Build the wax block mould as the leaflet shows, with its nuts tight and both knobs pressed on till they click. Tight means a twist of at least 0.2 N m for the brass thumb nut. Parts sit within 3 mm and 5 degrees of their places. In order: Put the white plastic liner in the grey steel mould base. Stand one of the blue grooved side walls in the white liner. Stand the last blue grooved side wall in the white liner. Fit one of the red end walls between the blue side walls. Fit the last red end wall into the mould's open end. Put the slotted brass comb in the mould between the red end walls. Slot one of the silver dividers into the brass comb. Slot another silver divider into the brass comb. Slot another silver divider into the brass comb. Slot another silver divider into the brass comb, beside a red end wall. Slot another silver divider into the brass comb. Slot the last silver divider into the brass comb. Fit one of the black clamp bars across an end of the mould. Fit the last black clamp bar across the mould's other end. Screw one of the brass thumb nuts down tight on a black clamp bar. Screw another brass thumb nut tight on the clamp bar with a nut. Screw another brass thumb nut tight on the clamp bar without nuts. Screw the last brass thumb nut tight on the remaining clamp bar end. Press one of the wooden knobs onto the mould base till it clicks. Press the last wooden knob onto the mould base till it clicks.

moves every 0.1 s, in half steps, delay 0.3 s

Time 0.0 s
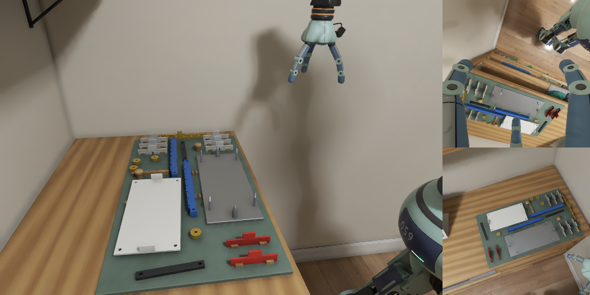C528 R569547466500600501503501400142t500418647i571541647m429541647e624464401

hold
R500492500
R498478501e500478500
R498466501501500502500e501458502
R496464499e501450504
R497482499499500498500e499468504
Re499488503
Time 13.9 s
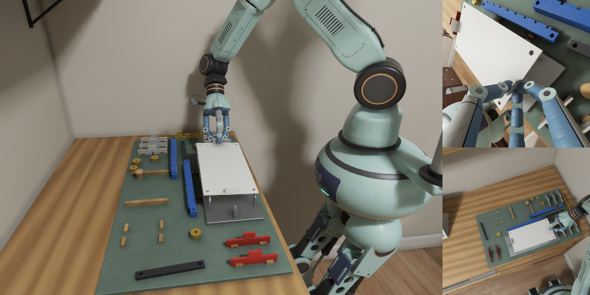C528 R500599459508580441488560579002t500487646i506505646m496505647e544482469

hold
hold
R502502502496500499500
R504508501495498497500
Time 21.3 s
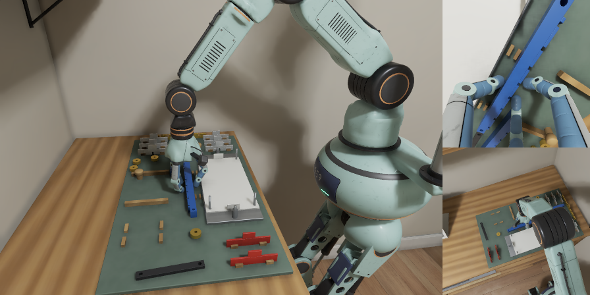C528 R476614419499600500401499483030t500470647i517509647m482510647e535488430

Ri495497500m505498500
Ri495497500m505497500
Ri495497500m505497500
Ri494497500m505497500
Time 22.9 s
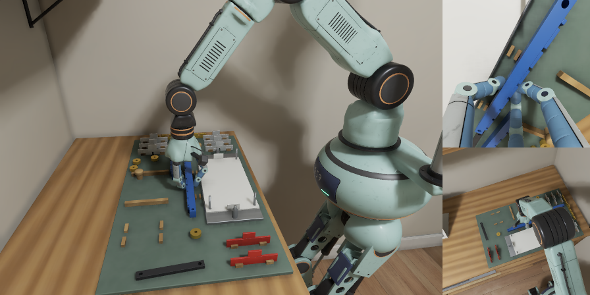C528 R477613419499600500401499483010t500472646i505503646m494503646e536487430

R529448504
R551462510
R573472516
R589484519502502498500
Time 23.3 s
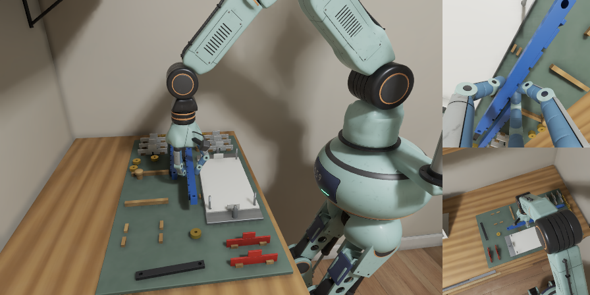C528 R478602420499600500401499483010t500472646i505503646m494503646e542480431

R600494521501502496500
R598500519
R587502517499502496500
R570506515
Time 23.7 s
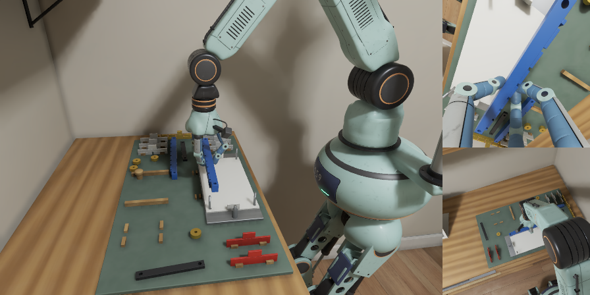C528 R496596423499600500401499484010t500472646i505503646m494503646e556468434

R551510510
R527512505
R509512502
hold
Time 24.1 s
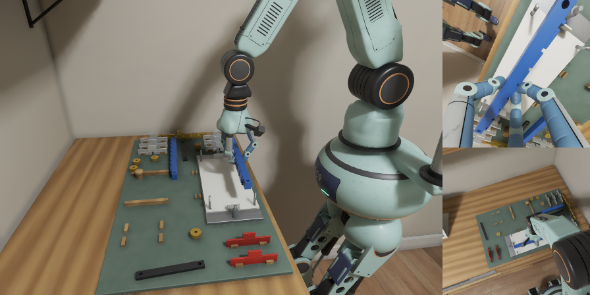C528 R512597426500600500401500485010t500472646i505503646m494503646e562464435

hold
hold
R500500500
R498504498500498498500
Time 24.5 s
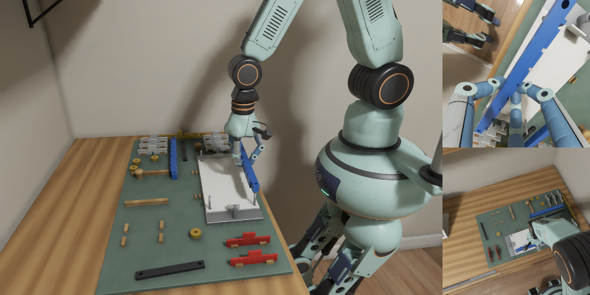C528 R516600427501600500401501484010t500472646i505503646m494503646e562464435

R497506496499496496500
R497506496
R500506498
R502506500
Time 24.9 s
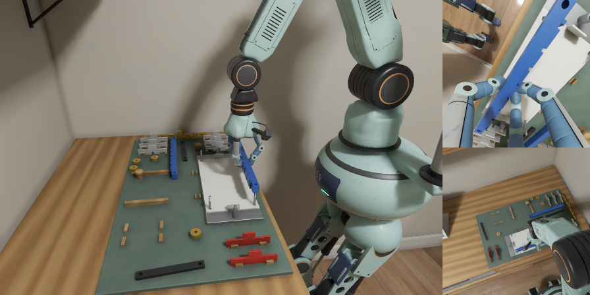C528 R515600427502600499401502483010t500472646i505503646m494503646e562465435

R504504501
R500502500
R494502499
R496502499
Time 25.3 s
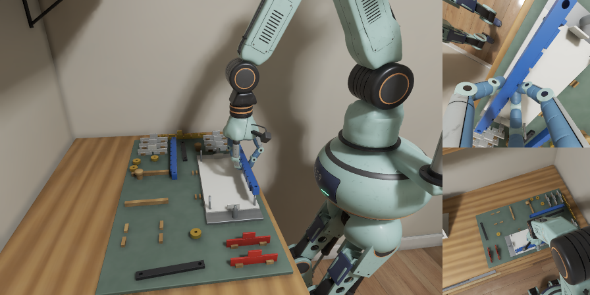C528 R515602427503600499402503483010t500472646i504503646m494503646e560466435

R502504500
R504506501
R502508500
R500510500
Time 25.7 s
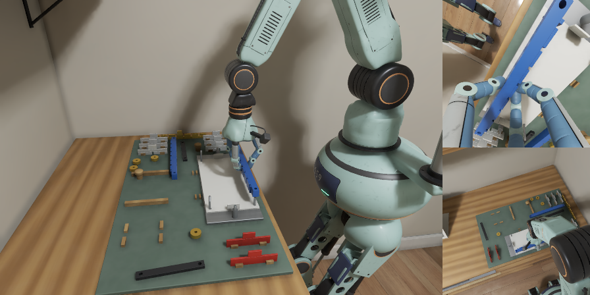C528 R515603427503600499402503483010t500472646i505503647m494503646e559466435

R500510500
R500510500
R500510500
R500510500
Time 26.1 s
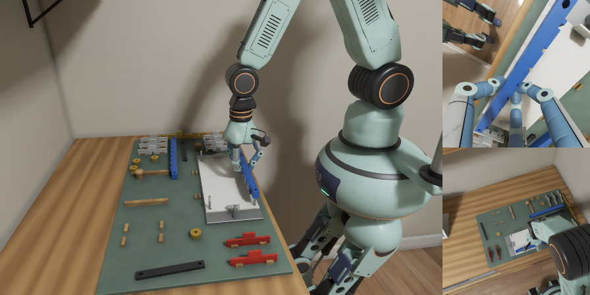C528 R515605427503600499402503483010t500472646i504503646m494503646e558467435

R500510500
R500510500
R500508500
R500508500
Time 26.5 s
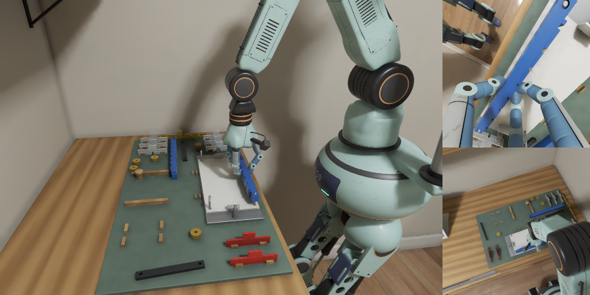C528 R515607427503600499402503483010t500472646i504503646m494503646e556469434

R500510500
R500510500
R500510500
hold
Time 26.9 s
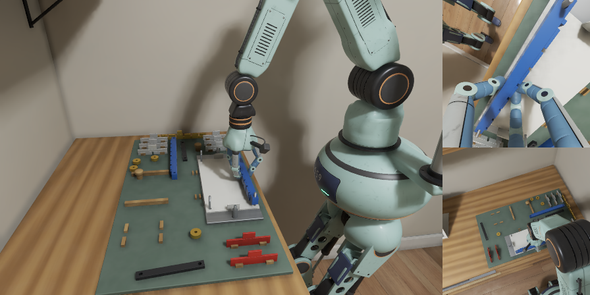C528 R515610427503600499402503483010t500472646i504503646m494503646e554470434

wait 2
R500502500t500510497i488493492m511494493
Rt500502500i498499499m502499499
Rt500498500i502501500m499501500
Rt500496500i503502500m497502500
Rt500493500i510505500m491505500
Rt500487499i522512500m481511500
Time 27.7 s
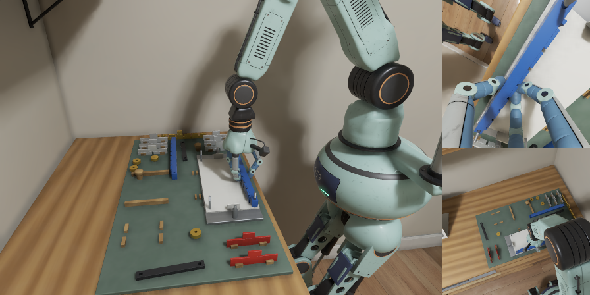C528 R515611427503600499402503483012t500471647i505503647m493503646e552471434

Rt500493499i525514499m480512500
R500500500t500501500i523513499m482511500
Rt500507500m487509500
Rt500508501i501500501m491506501
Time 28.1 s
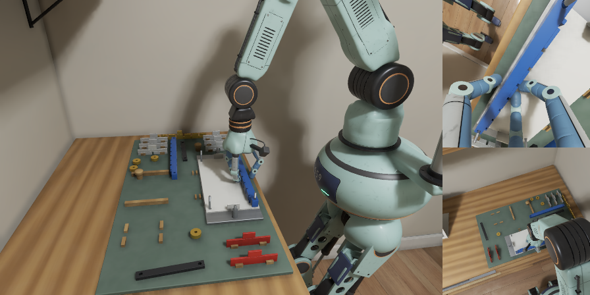C528 R515612427503600499402503483038t500460646i518510646m482510646e552471434

R500494500t500505500i494497501
R498478500500498498500t500503500i493496501m497502501
R493462504500492500500t500503499i499499500m502499500
R480454512498478500500t500499500i499499500m501499500
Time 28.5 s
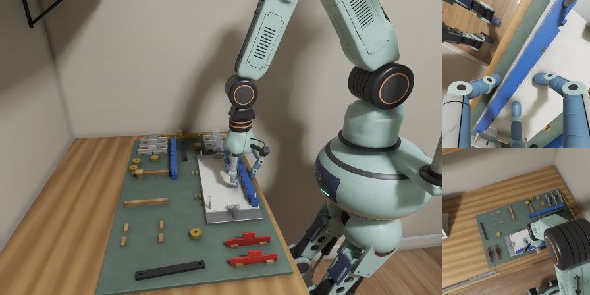C528 R515612427503600499402503483057t500466647i534520645m468519645e552471434

R464458522498460500500m503498500
R442470534498438500500m503498500
R425480542498420502500m504498500
R414492548498408502500m501499500
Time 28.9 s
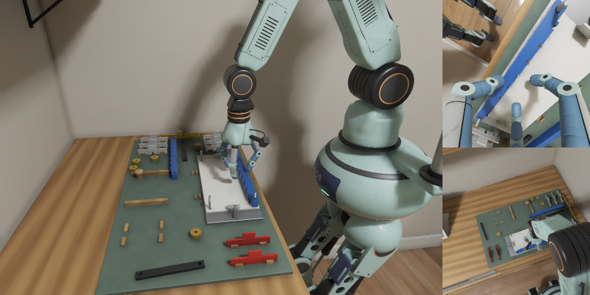C528 R512603429503600499404502471053t500469646i529517646m467519646e557467436

R408498551498402502500t500505499i494497499m505497499
R407500553499400504500t500499500i500500501m502499501
R407500553499400504500t500499500
R407502553501400504500
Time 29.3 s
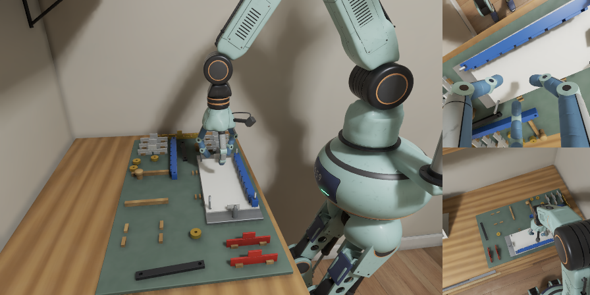C528 R498599437502600499432501427050t500467647i528516646m470518646e553470439

R408504551501402504500
R416508547501410504500
R427516541501422504500
R447528529501442504500
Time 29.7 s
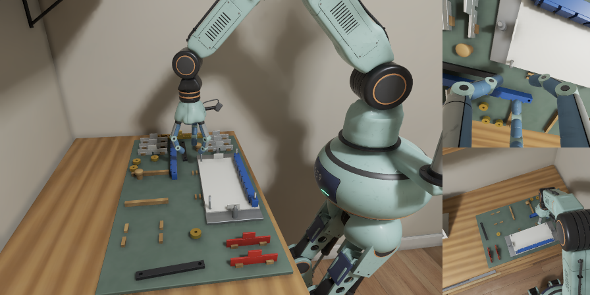C528 R477599449501600500501500400048t500468646i528516647m472517647e542479445

R467534519500462502500
R485528509500482502500
R496516501
R500508498
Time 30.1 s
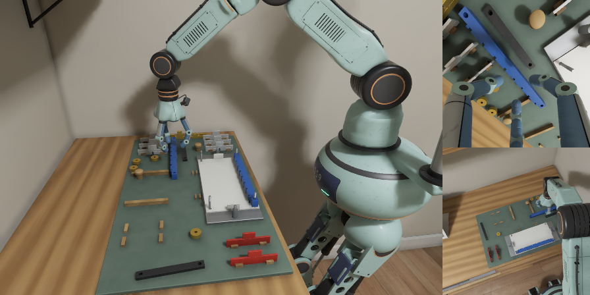C528 R462603458500600500556500417049t500468646i528516647m472517647e532490449

hold
R500500500
hold
R502504500
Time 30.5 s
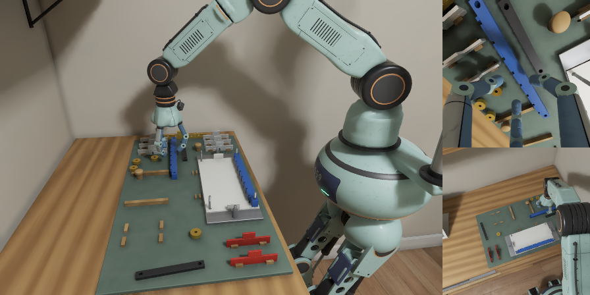C528 R460607459499600500562501422049t500468646i528516647m472517647e530493450

R502514502
R500522502500498498500
R500524502
R500522502
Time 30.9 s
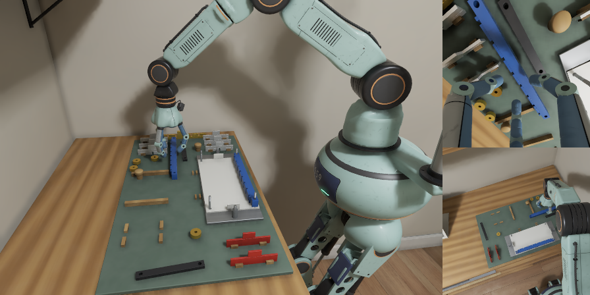C528 R460608459499600500562501422049t500468646i528516647m472517647e530493450

R500514500
R500506500t500505500i495497499m505497499
hold
Rt500505500i495497500m505497500
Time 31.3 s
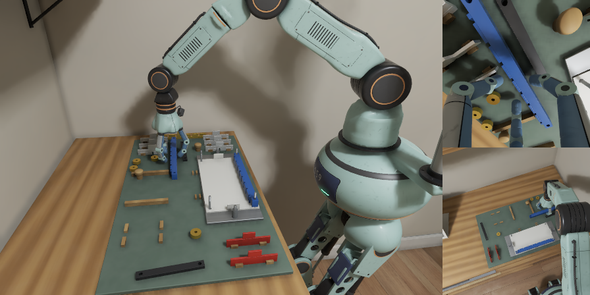C528 R460613459500600500563500422049t500468646i528516647m472517647e528496450

Rt500505500i500501500m504497500
Rt500504500i501500500m504497500
Rt500504500m504497500
Rt500504500m504498500
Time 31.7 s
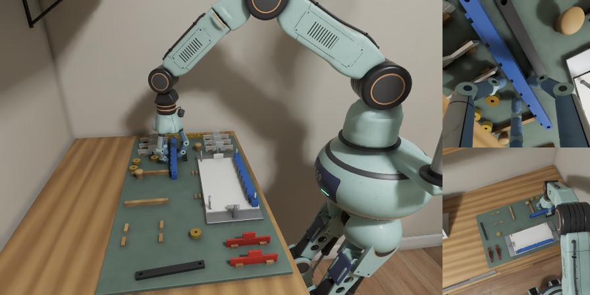C528 R460613459500600500563500422038t500473646i525514647m477514647e528497450

Rt500504500m504498500
Rt500504500i499500500m504498500
Rt500504500m504498500
Rt500504500m504498500
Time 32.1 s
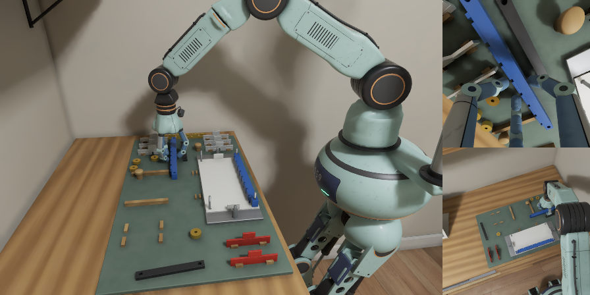C528 R460613459500600500563500422031t500479646i526514647m482510647e528497450

Rt500504500m504497500
Rt500504500m504497500
Rt500504500m505497500
Rt500504500m505498500
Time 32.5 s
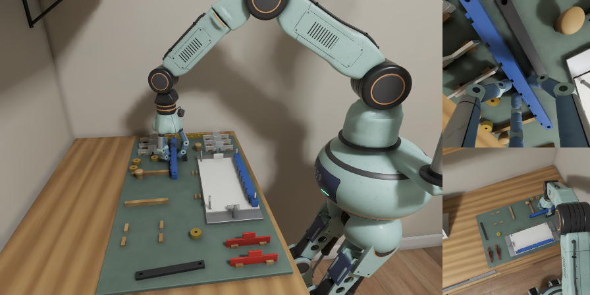C528 R460613459500600500563500422025t500484646i525515647m486508647e528497450

Rt500504500m505497500
Rt500505500m505497500
Rt500505500m501499499
Rt500503498i494496498m506498496
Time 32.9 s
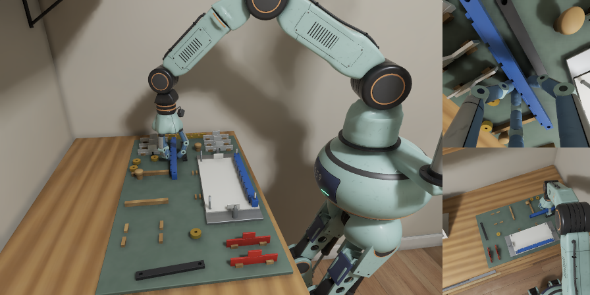C528 R460613459500600500563500422018t500489646i525515647m491505647e528497450

Rt500506495i487492495m512494492
Rt500511493i481489492m517491489
Rt500508495i485492494m513494492
Rm512495493
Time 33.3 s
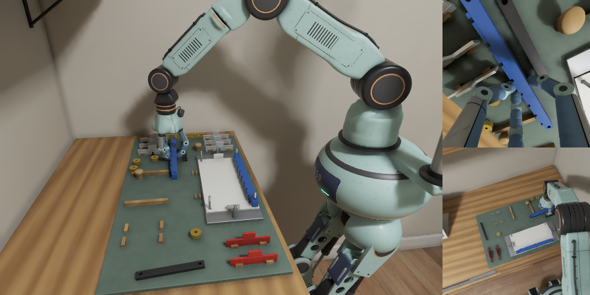C528 R460613459500600500563500422014t500492646i525514647m493503646e528497450

hold
R500492500i486492494
R500478500t500508496
R500462500500502500500m512496493
R502446500500504500500t500509495i485491493m513495492
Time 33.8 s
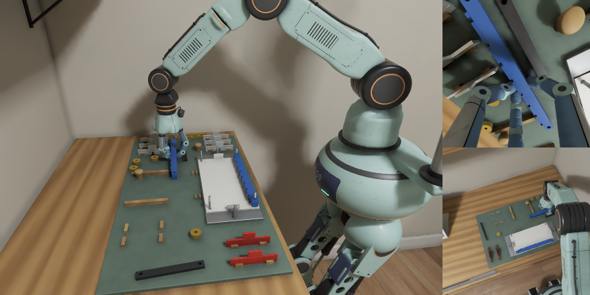C528 R460613459500600500563500422011t500492645i524513646m494502646e528496450

R505438495500512500500t500510494i483490492m515494491
R510440490500524500500t500512494i481489491m517493490
R515452485500540500500t500512493m518491488
R522470479500558498500
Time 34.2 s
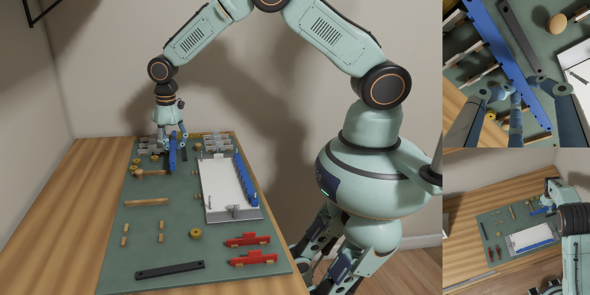C528 R460604459499600500561501421011t500492645i524513646m494502646e531493450

R529486472500572498500
R531496469500580500500
R531498469500582500500
R533498469500584500500
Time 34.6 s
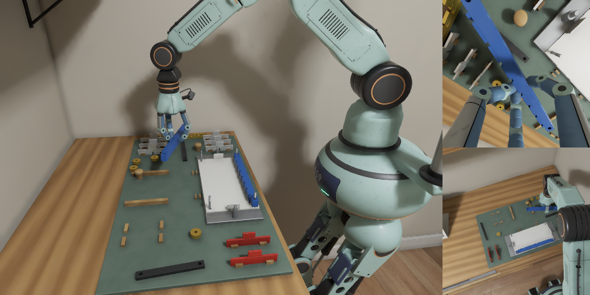C528 R465595454499600500522500402011t500492645i524513646m495502646e537484447

R531498469500584500500
R533498469498584500500
R531498469498584500500
R533498469498584500500
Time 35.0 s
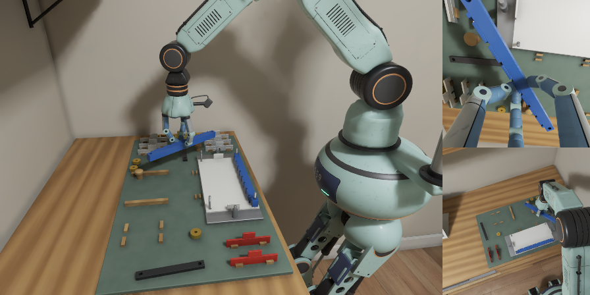C528 R471595448498600501467500406011t500492645i524513646m495502646e541480445

R533498469498582500500
R531498469498584500500
R531498469498584498500
R533500469498584498500
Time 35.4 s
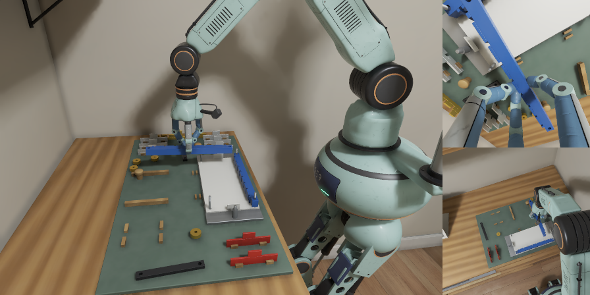C528 R479595440497600500413498450011t500492645i524513646m495502646e546475441

R533500469498584500500
R533498469498584500500
R531498469496582501500
R529500472496578501500
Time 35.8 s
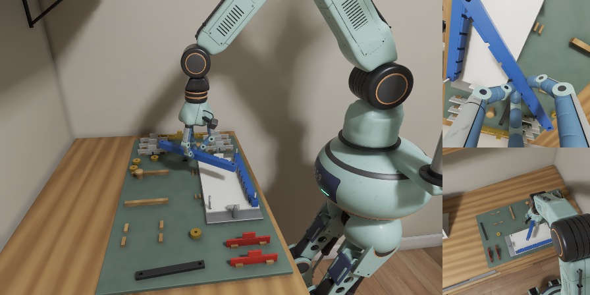C528 R485595434497600500400497504011t500492645i524513646m495502646e549473439

R526502475498570500500
R522506479498558500500
R515510485498540500500
R509512492498520500500
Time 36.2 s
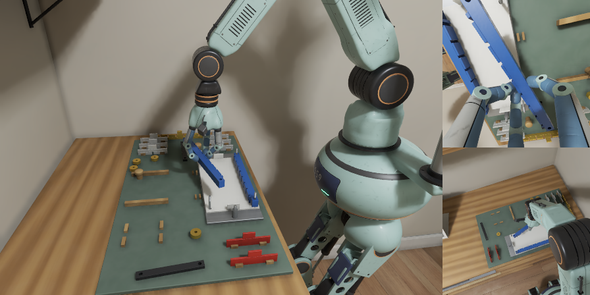C528 R491596428496600500420497560011t500492645i524513646m495502646e553470436

R504512497
hold
R500500500500500500500
hold
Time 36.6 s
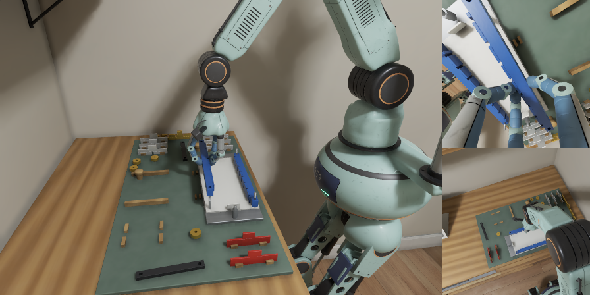C528 R494598425496600500437498578011t500492645i524513646m495502646e554470434

hold
R498500502498500500500
R496504503496500499500
R496506503493500497500
R498506502
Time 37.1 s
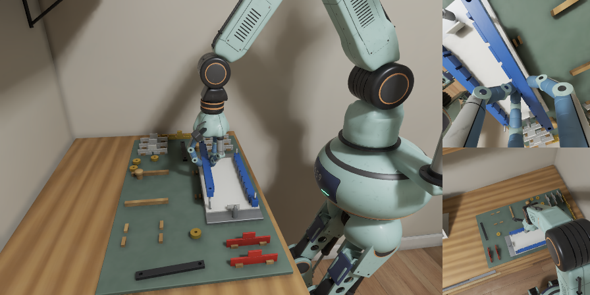C528 R494599425496600499437498578011t500492645i524513646m495502646e553470434

R500504500
R498504498
R498504500
R502502502
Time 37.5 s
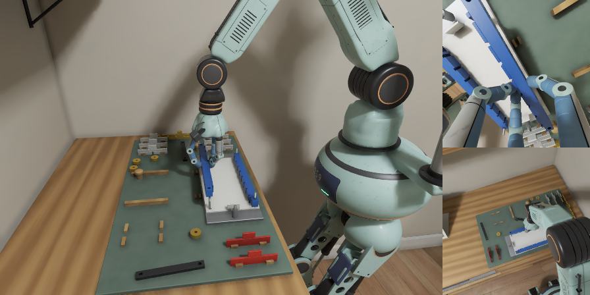C528 R494600425497600496437501578011t500492645i524513646m495502646e551471435

R506502501
R502502500
R498504500
R498506500
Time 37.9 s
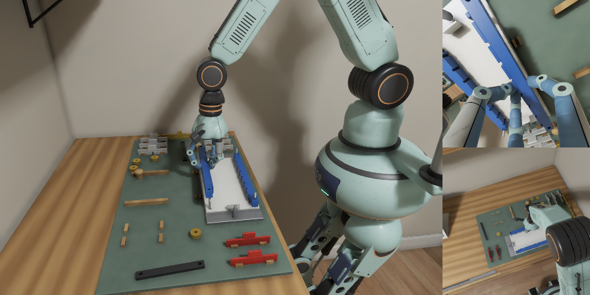C528 R494601425497600496437501578011t500492645i524513646m495502646e551472435

R500508500
R500510500
R500510500
R500510500
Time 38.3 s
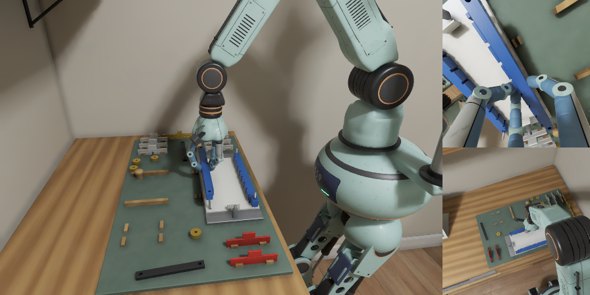C528 R494603425498600496437501578011t500492645i524513646m495502646e550472435

R500510500
R502510500
R502508500
R500510500
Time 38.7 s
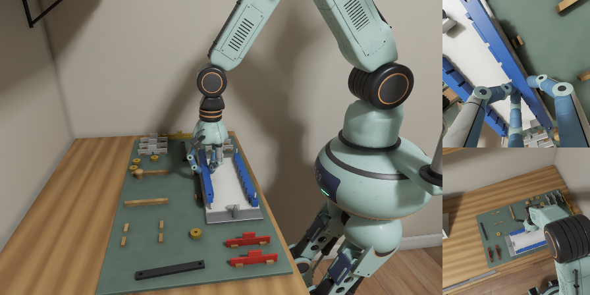C528 R494606425498600496437501578011t500492645i524513646m495502646e548474435

R498510500
R498510500
R500510500
R500510500
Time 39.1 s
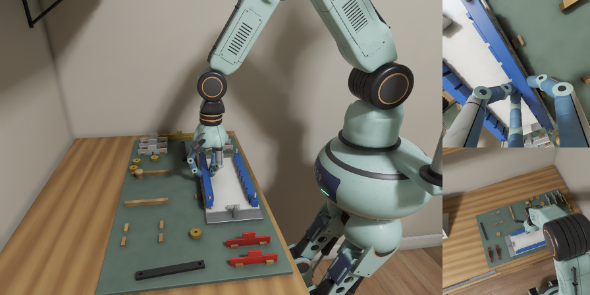C528 R494608425497600496437501578011t500492645i524513646m495502646e546475434

R500508500
hold
hold
R500502500t500508496i487493495m512494493
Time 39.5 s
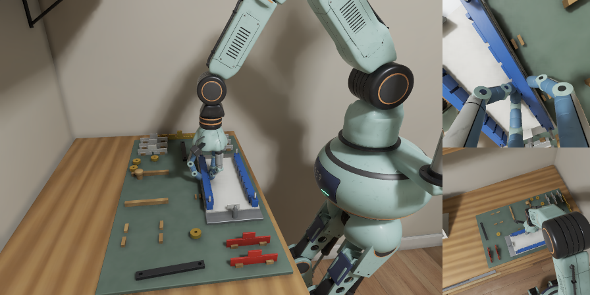C528 R494610425498600496437501578011t500492645i524513646m495502646e545476434

Rt500502499i497498499m503498498
R500500500t500498500i501501500m499501500
Rt500497500i503502500m497502500
Rt500491500i505503500m493505500
Rt500482500i514509499m479513500
Rt500481501i510507500
Ri504503500m487508501
